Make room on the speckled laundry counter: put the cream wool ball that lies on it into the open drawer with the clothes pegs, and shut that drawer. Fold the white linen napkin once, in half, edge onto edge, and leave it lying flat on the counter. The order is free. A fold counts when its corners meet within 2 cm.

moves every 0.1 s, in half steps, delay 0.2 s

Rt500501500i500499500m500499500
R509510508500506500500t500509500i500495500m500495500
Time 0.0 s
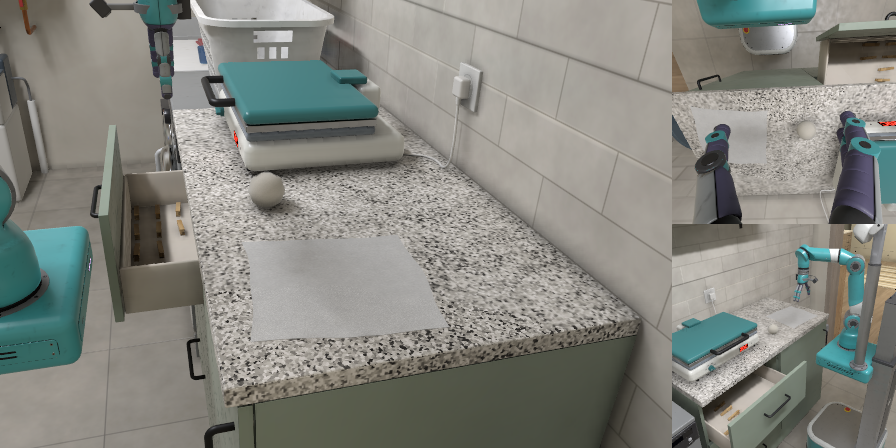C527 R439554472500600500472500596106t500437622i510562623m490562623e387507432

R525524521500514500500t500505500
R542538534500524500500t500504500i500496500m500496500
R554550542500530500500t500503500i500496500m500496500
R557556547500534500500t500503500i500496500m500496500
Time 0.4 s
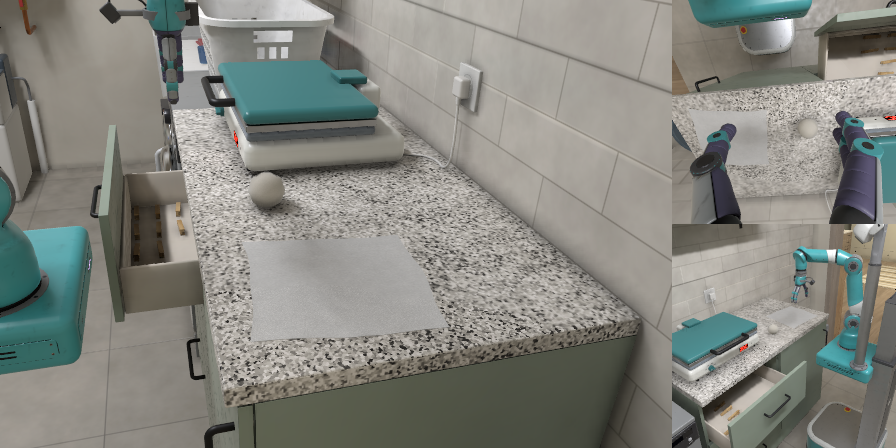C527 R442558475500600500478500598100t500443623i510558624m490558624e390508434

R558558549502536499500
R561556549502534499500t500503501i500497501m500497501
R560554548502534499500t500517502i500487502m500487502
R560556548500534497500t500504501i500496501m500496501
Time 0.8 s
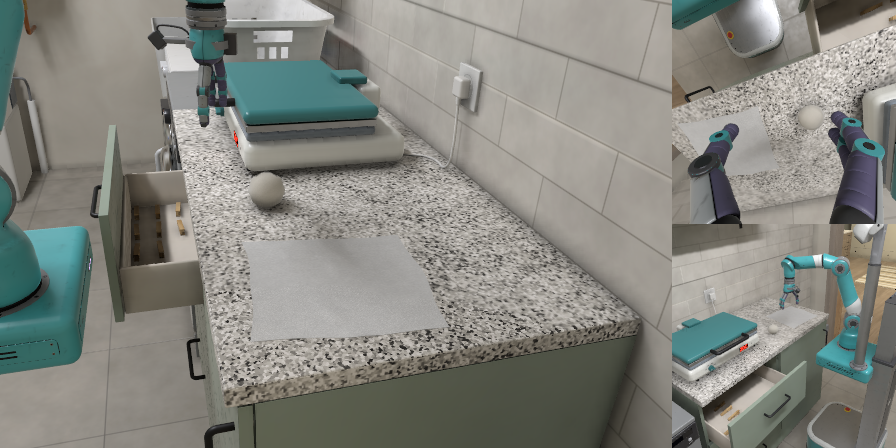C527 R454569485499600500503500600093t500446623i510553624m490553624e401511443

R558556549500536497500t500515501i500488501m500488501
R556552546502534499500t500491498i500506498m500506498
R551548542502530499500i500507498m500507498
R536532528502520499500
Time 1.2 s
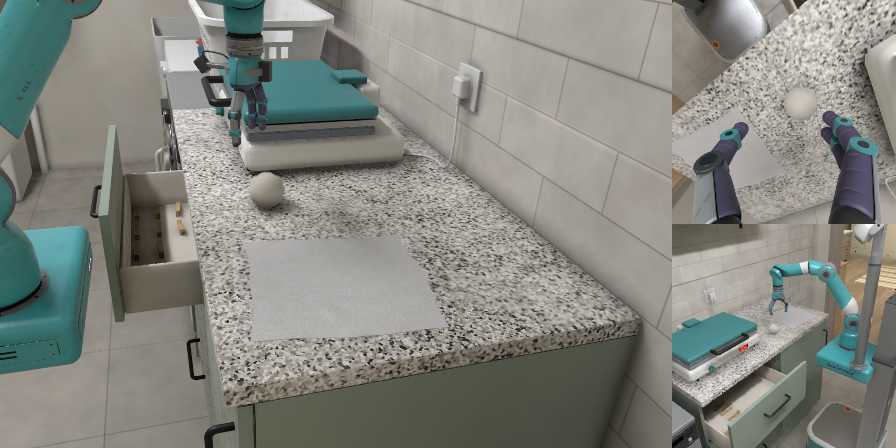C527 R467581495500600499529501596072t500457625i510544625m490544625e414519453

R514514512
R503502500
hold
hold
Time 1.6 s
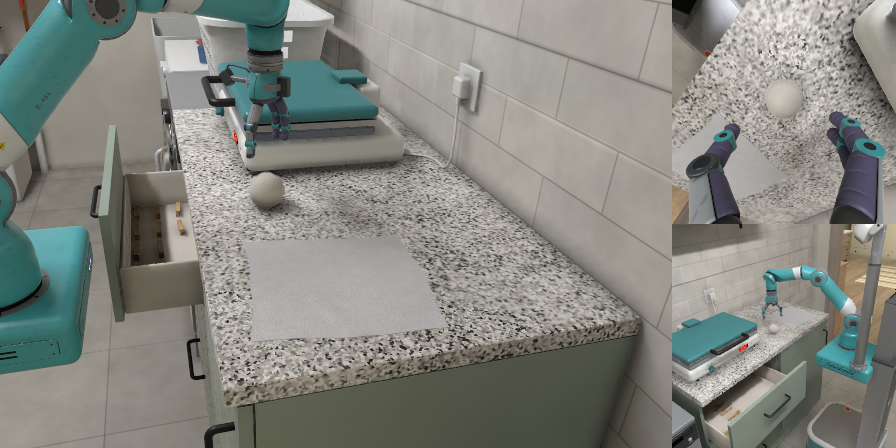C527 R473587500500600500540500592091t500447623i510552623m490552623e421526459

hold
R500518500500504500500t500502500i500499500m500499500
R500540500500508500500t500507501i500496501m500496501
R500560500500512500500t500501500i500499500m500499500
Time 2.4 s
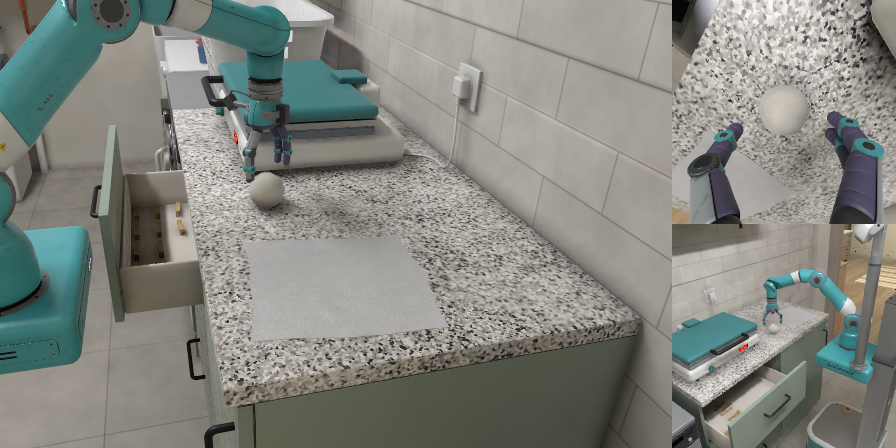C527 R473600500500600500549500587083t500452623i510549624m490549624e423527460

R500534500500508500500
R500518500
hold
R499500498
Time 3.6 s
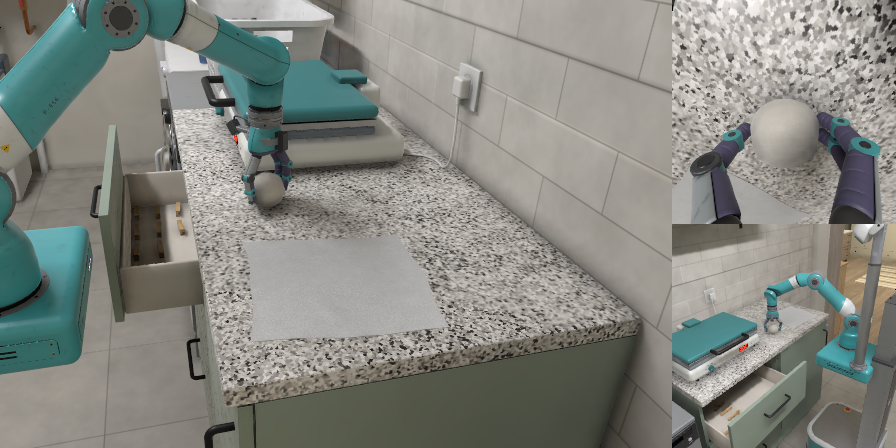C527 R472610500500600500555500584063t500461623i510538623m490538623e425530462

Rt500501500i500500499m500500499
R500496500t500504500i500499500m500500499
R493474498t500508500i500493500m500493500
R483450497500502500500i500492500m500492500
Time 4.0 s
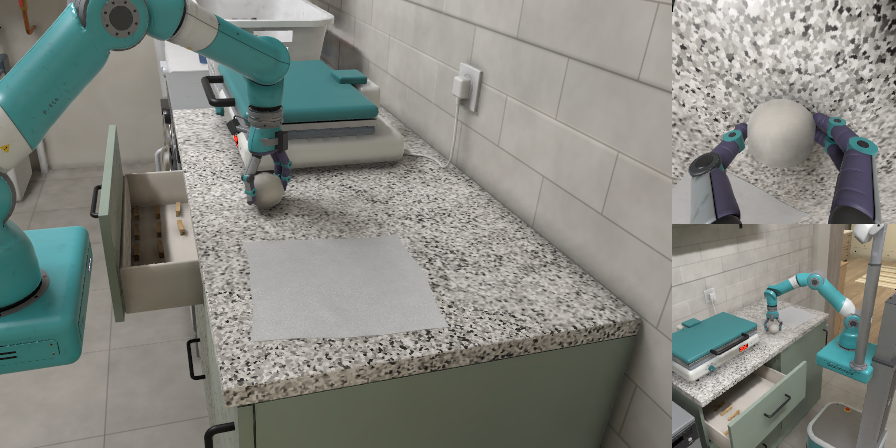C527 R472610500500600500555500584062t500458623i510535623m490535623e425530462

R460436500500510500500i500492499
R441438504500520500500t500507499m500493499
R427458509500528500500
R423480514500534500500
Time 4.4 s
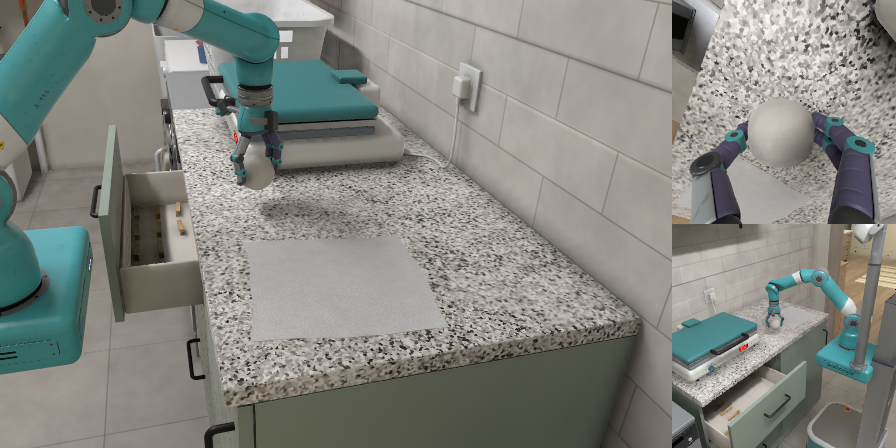C527 R467599500500600500559500581058t500459623i510532623m490532623e420525459

R421492518500536500500
R418496521500536503500
R413498530500536503500
R411500541500534500500
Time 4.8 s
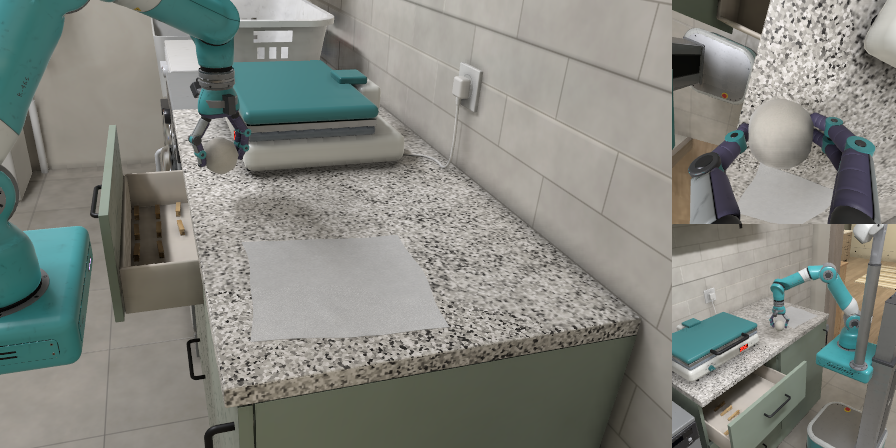C527 R450595503501600500577499564056t500460622i510531623m490531623e409518457

R410504554500530500500t500508500i500493500m500494500
R415506563501526502500
R421508571501520502500
R425510577501514502500
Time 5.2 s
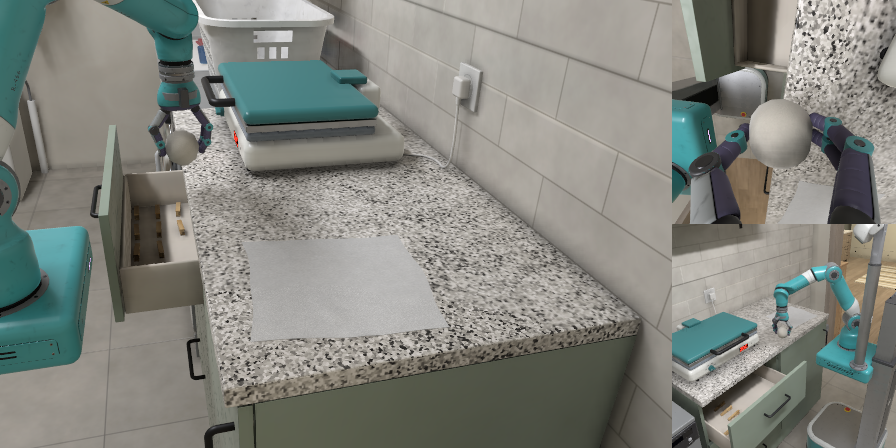C527 R431595513501600500590499544055t500461622i510530623m490530623e401516458

R427512579501512502500
R430518577501512502500
R438536571501510502500
R448560558501508502500
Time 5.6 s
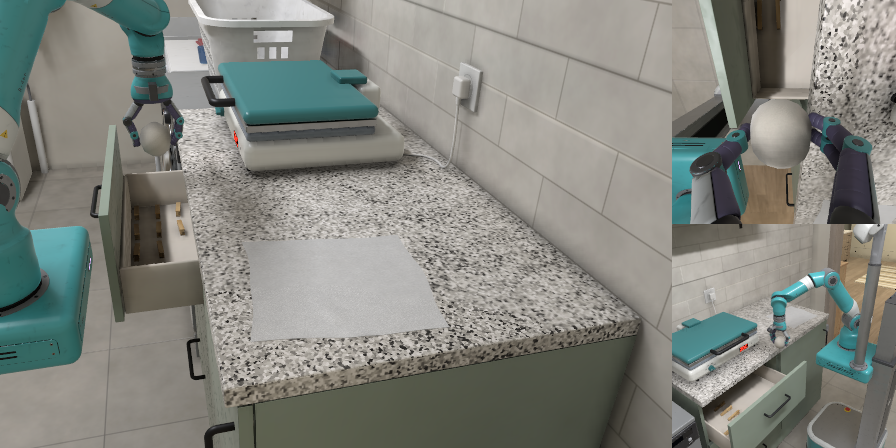C527 R415598529500600499594500534053t500462622i510530623m490530623e396520468

R469584535
R487600517
R501606504t500508500i500493499m500493499
R503608500
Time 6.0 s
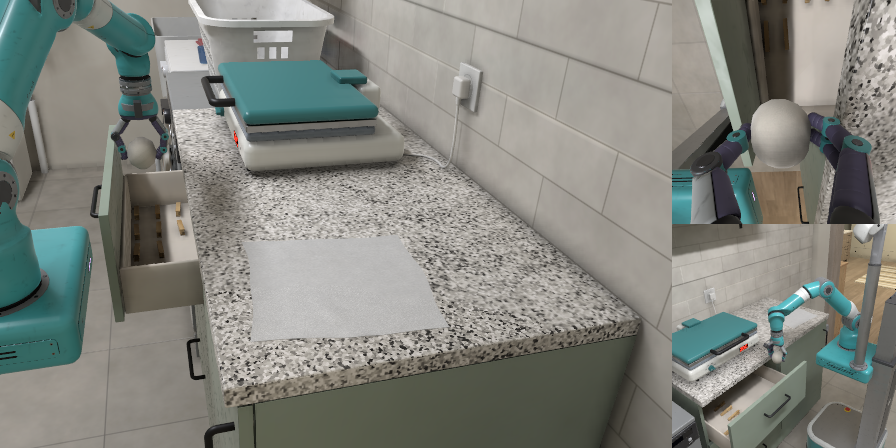C527 R405612539500600499596500529052t500463622i510529623m490529623e393529479

R502610499
R502608499
R502608499
R502606499
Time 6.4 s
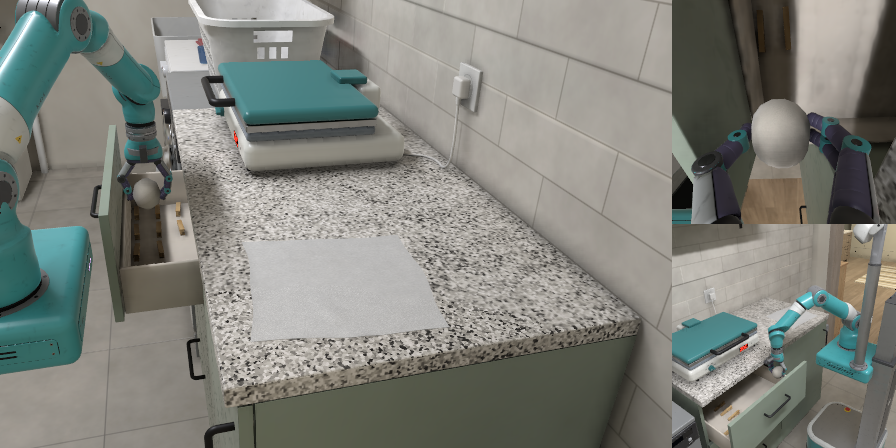C527 R405636540500600499596500529051t500463622i510529623m490528623e395538487

R500604500
R500600500
R500584500
R500566500
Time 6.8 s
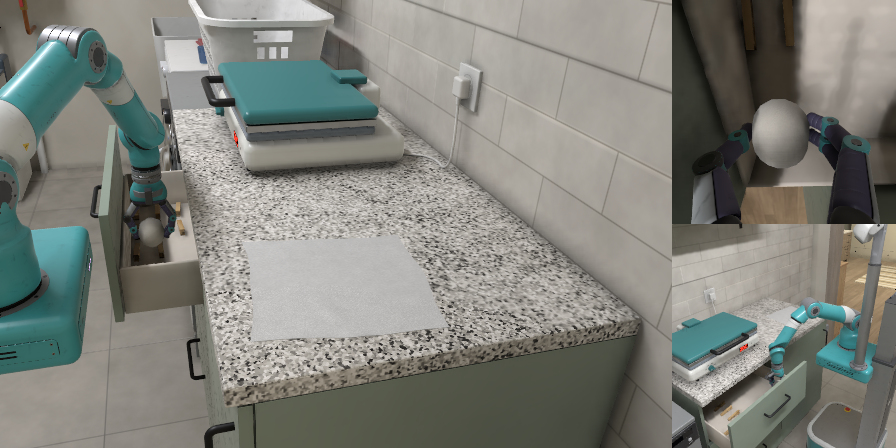C527 R405659540500600499596500529050t500464623i510528623m490528623e396552495

R500548500
R500536500
R502530499
R502526499
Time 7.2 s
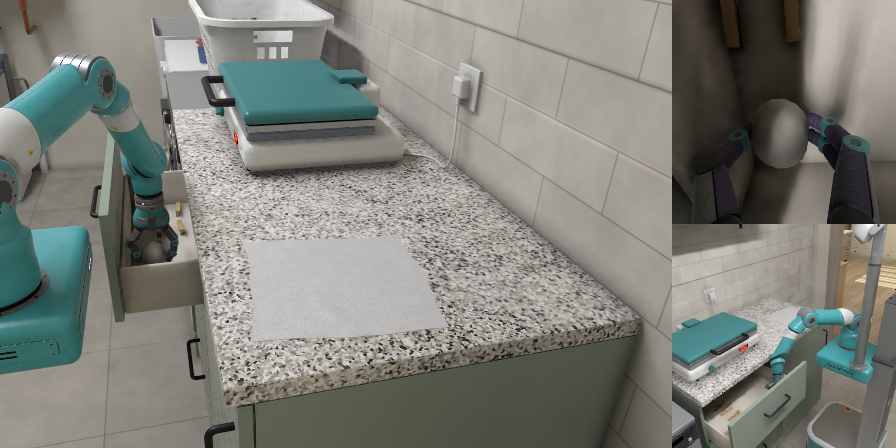C527 R405672540500600500596500529049t500464623i510528623m490528623e397563499

R500514500
hold
R499500498
hold
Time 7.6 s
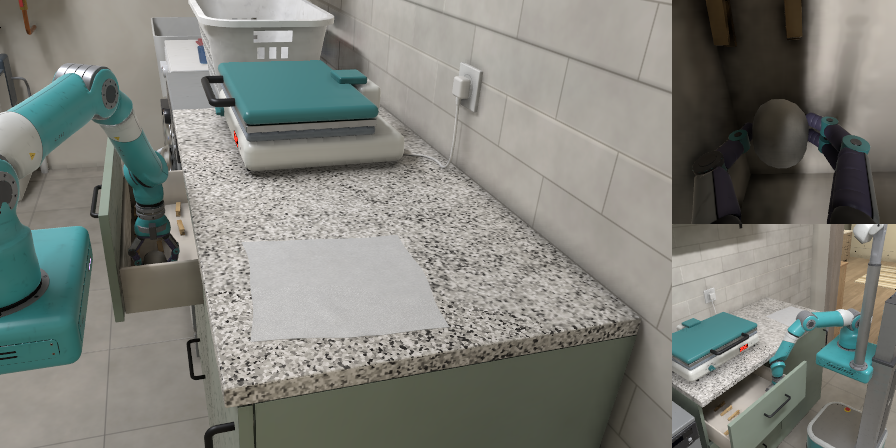C527 R405676540500600500596500529049t500464623i510527623m490527623e397568500

Rt500504499i500496499m500496499
Rt500501500i500499500m500499500
Rt500499500i500501500m500501500
Rt500498500i500503500m500503500
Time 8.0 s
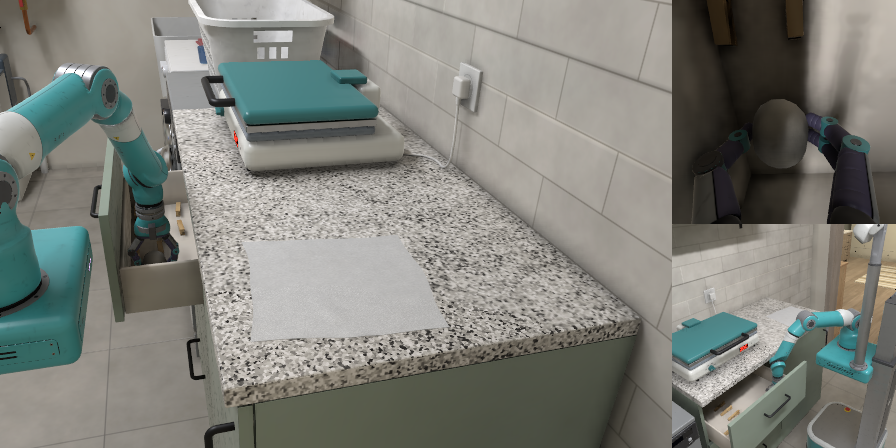C527 R405676539500600500596500529049t500464622i510527623m490527623e397568500

Rt500497500i500504500m500504500
Rt500496500i500505500m500505500
Rt500489500i500515500m500515500
Rt500490500i500516500m500516500
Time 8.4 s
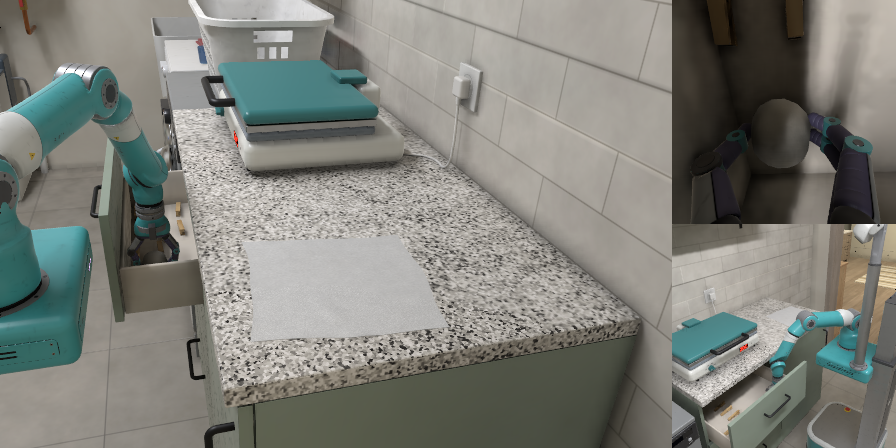C527 R405676539500600500596500529055t500461622i510530623m490530623e397568500

Rt500494500i500512500m500512500
hold
Rt500499499
hold
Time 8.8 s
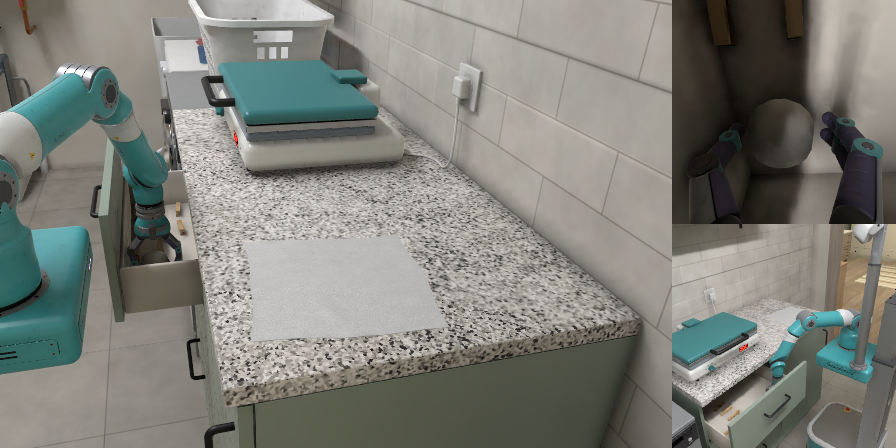C527 R405676539500600500596500529078t500452623i510545623m490545623e397568500

R500494500
R500472500
R500446500
R499420498
R497402500
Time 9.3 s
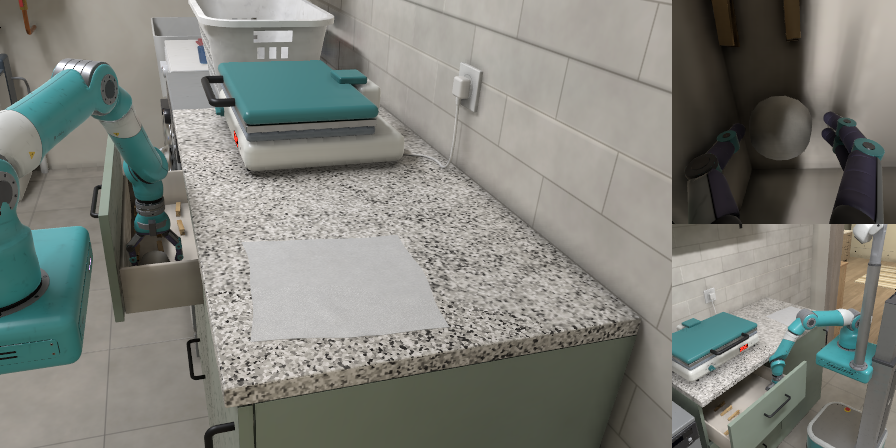C527 R406672540500600500596500529079t500452622i510546623m490546623e397566499

R500394500
R500392500t500501500
R500392500
R500392500
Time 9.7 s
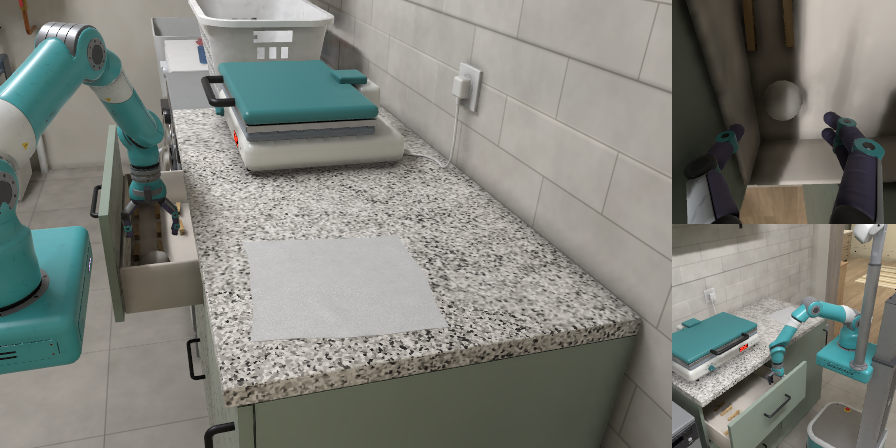C527 R405652539500600501596500529080t500452622i510546623m490546623e396551494

R501394502
R497394500499502498500
R480402493499502496500
R457416485501500494500
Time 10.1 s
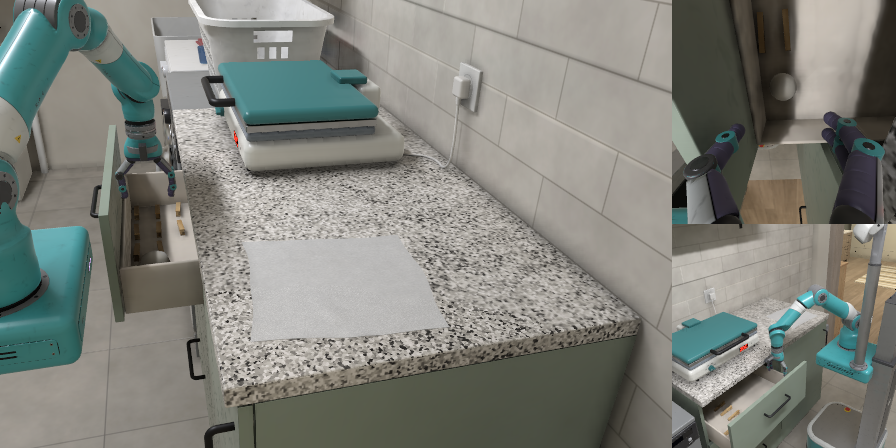C527 R405629540500600500596500529079t500452622i510546623m490546623e395537486

R428446476503498490500
R407476469502500486500
R399494468504500485500
R398502466504500485500
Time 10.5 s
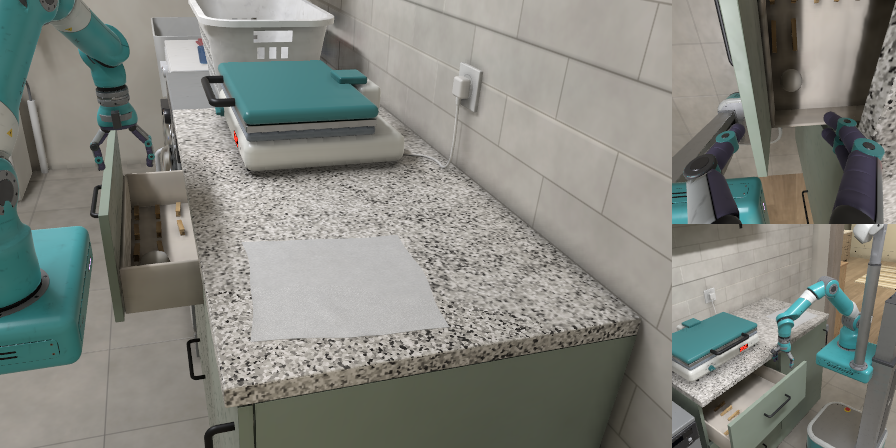C527 R394613536506600502596493529079t500452622i510546623m490546623e388526478

R401512466504500485500
R407528469504500485500
R435560479503500490500
R464588489501500494500
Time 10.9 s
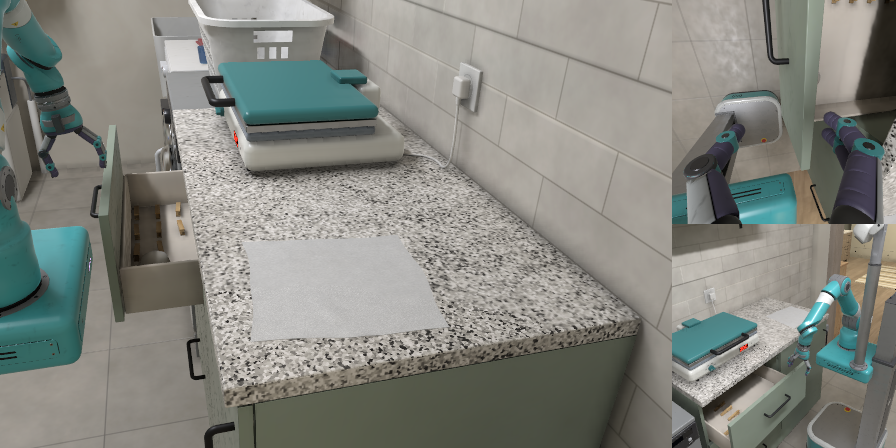C527 R373615529518598505594481528079t500452622i510546623m490546623e375522472

R486600495
R497596500502500499500
R512572503503500498500
R525548507502500496500
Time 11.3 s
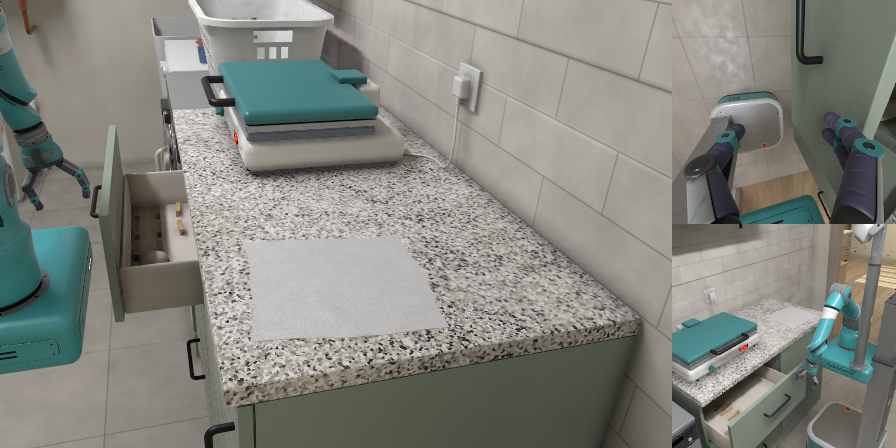C527 R366633526523597506593476528079t500452622i510546623m490546623e367529478

R537526510502500496500
R547510513504500495500
R557502517502500493500
R567504520502500493500
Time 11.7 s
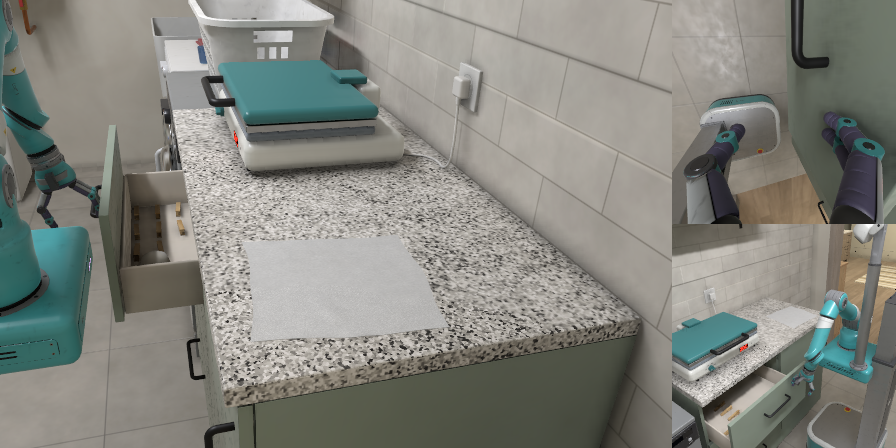C527 R371642528526596507592473528078t500452622i510545623m490545624e367536485

R571504522502500493500i500503499m500503499
R570504521503500490500i500504499m500504499
R570504521503500490500m500504499
R570504521504500492500i500505499m500505499
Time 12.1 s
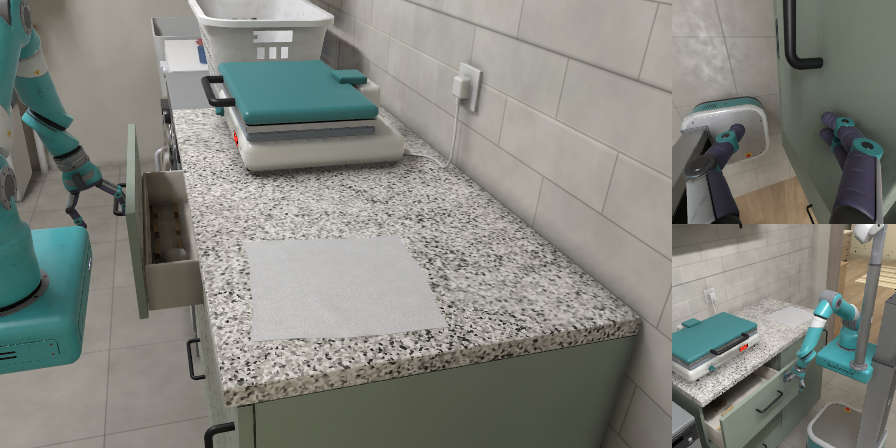C527 R385643532531595509591468527077t500452622i510544623m490544624e373537487

R563502518504500492500m500505499
R553500515503500490500i500505499m500505499
R545500514501500492500
R541500512501500492500m500505499
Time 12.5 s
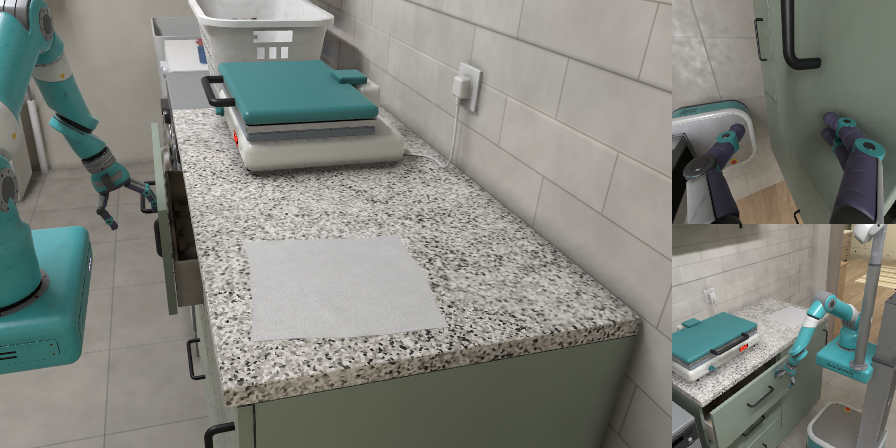C527 R399644536537592511588461527079t500452622i510546623m490546623e379539489

R537500510502500493500i500505500
R533498511502500493500
R526498508m500505500
R522500506
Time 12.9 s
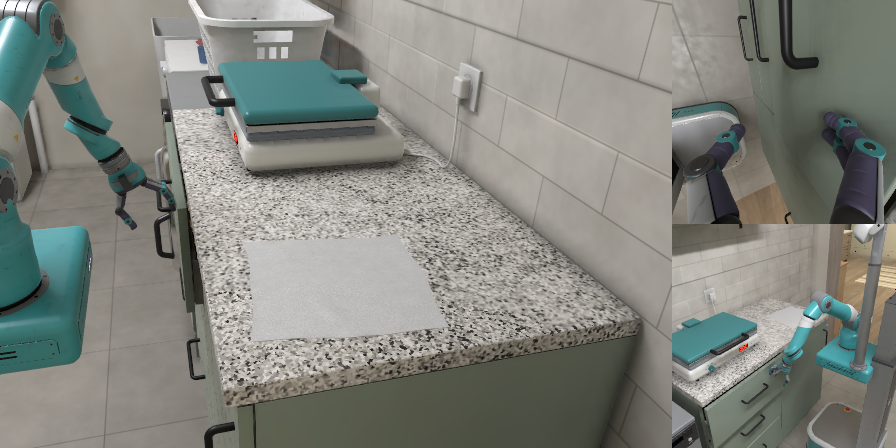C527 R407644539542590512586456526079t500453622i510546623m490546623e383541491

R521500505
R518500504i500504499
R515500504
R510500503i500499500m500499500
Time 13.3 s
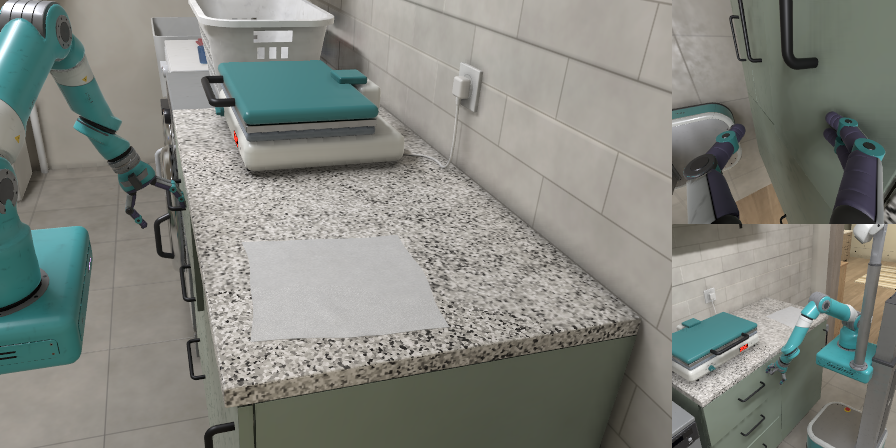C527 R412644540543589513585455526082t500453622i510549623m490549623e385542491

R508500504i500497500m500497500
R510500503i500496500
R510500503
R508500501
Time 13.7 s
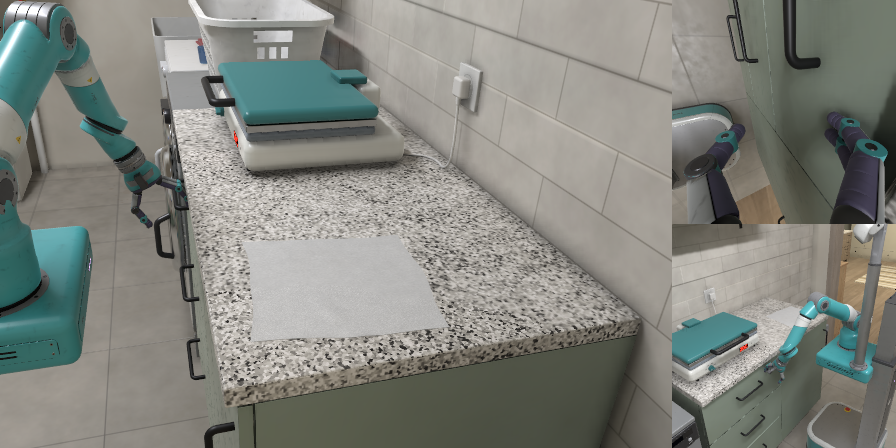C527 R414644541543589513585455526082t500453622i510549623m490549623e387543491

R506500501
Rm500501500
hold
Ri500502501
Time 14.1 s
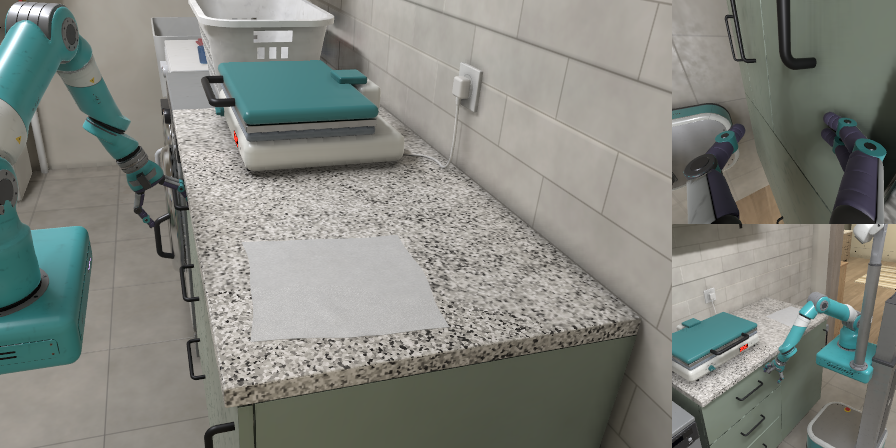C527 R415644541543589513585455526079t500452622i510546623m490545623e388543491

Rm500502500
R497498500t500504500i500495500m500496500
R480488493499500508500t500513500i500489500m500488500
R461472484495500516500
R458442474492500526500t500509500i500488500m500488500
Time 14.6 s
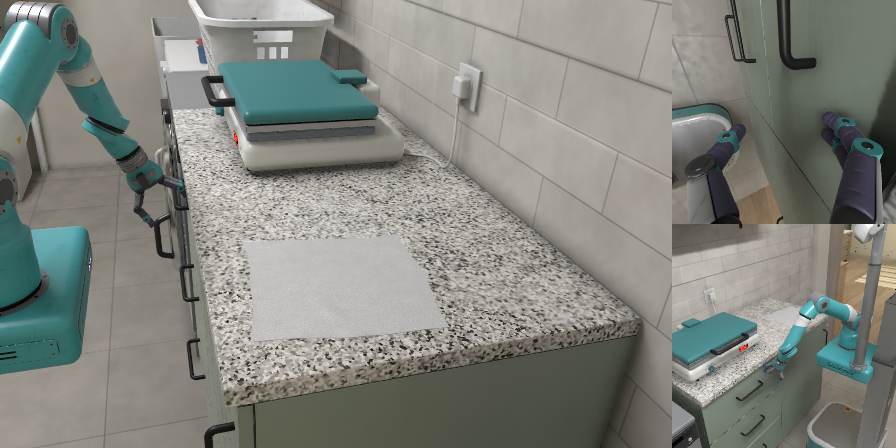C527 R415643541543590513586455526075t500455622i510543623m490544623e387543491

R469414471491500532500t500505500i500488500m500488500
R492396469491500532500t500504500i500495500m500495500
R510388470490502530500t500505500i500495500m500495500
R519386471490502527500i500497500m500497500
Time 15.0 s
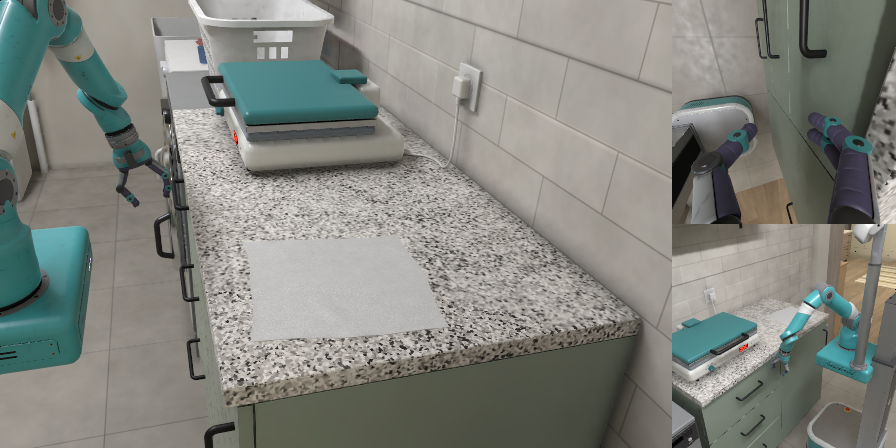C527 R407630536525596508592473528049t500466622i510529623m490529623e388533484

R523388468490502527500t500505500
R533404451492510523500t500505500
R545424430496522518500t500503500i500496499m500497499
R555450412497532510500t500502500i500499500m500499500
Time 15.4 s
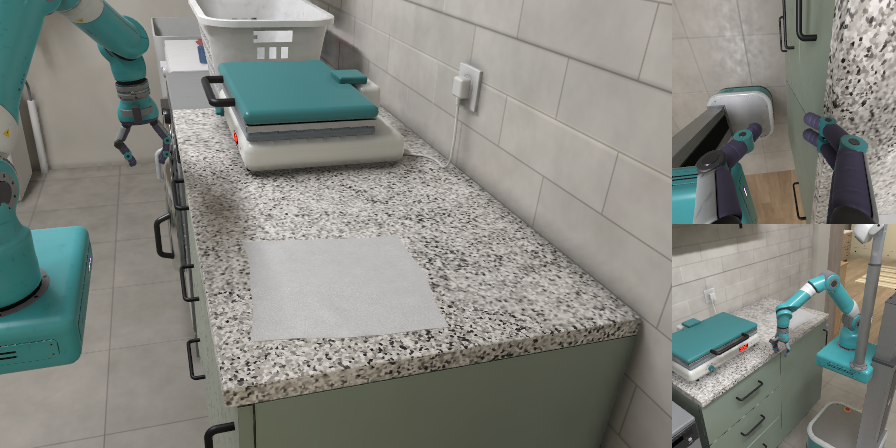C527 R411606529506600502596494527041t500471622i510526624m490526623e393522471

R559470402498538504500
R561482398497540500500i500501500m500501500
R561486398497542500500
R561486398497542500500
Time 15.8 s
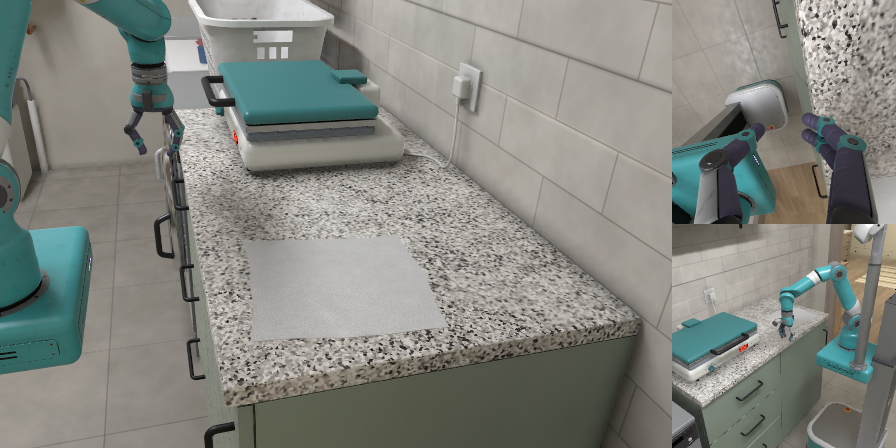C527 R422596510500600501600500504037t500473622i510525623m490525623e396514457

R563486397497542500500
R563486397497542500500
R563488397497542500500
R561492398497542500500
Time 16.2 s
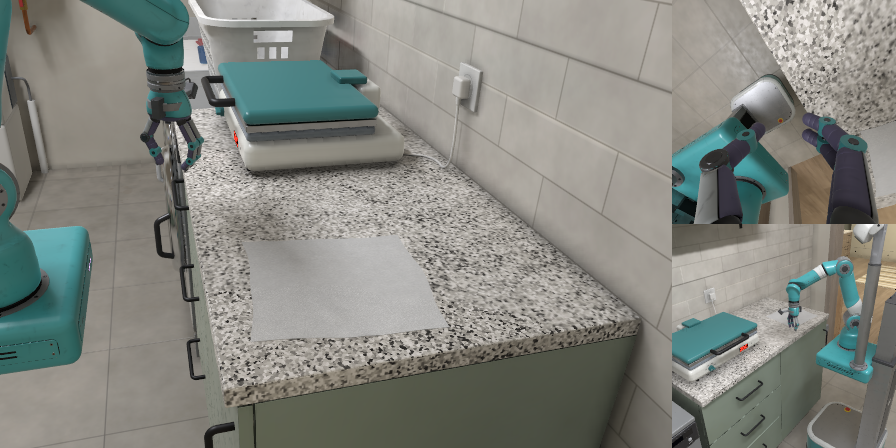C527 R435593488500600501596501474037t500474622i510525623m490525623e396510444

R562496395497542500500
R562498395497542500500
R562500395497542500500
R564500395496542498500
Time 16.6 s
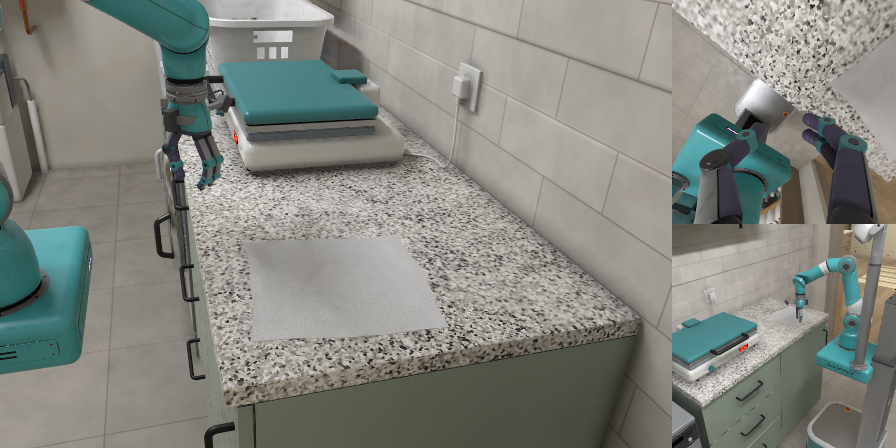C527 R448592467499600501584501446037t500474622i510525623m490525623e396509437

R563500397496542498500
R562502395499542498500
R563504394499542498500
R563510394497542500500
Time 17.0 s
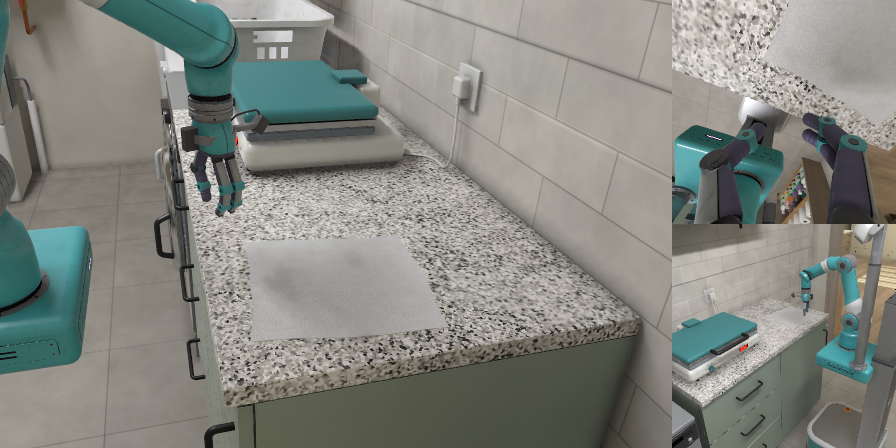C527 R461592445499600501564501423037t500474622i510525623m490525623e401510433

R561520398497540500500
R559532402497540500500
R554538408497538500500
R546536424497530500500
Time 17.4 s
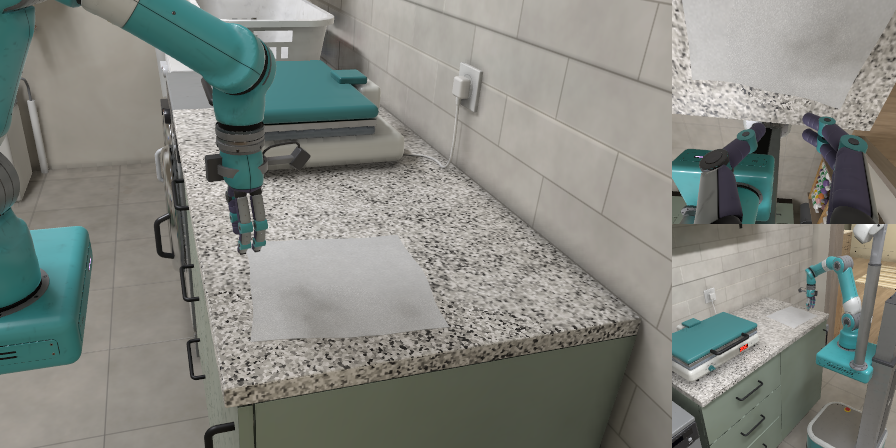C527 R474594424500600501539501408037t500474622i510525623m490525623e412513427

R534530442499522498500
R519518466499514498500
hold
hold
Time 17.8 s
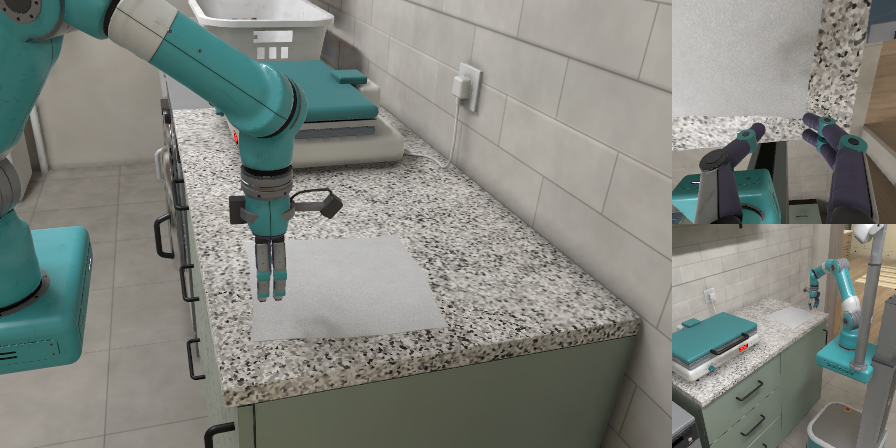C527 R483601409500600501519501402037t500474622i510525623m490525623e423519421

hold
R491512494500486500500
R482524489500472500500
R478526484499468498500
